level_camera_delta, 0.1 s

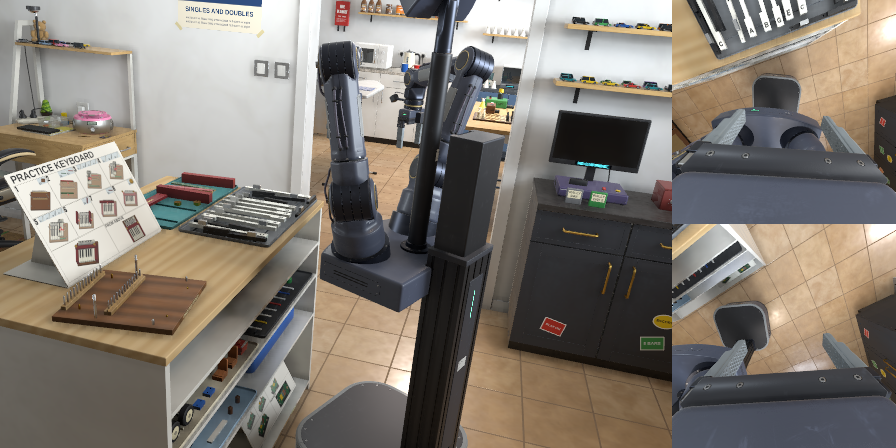R 294 436 2025, 0 100 0, 62 0 78, 110. L 48 360 1745, 0 100 0, 62 0 78, 110. Base. Camera 1544, 3 35 93, 100 -8 0

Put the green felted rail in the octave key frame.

R500500500500500500500 L500500501500500500500 B509489480
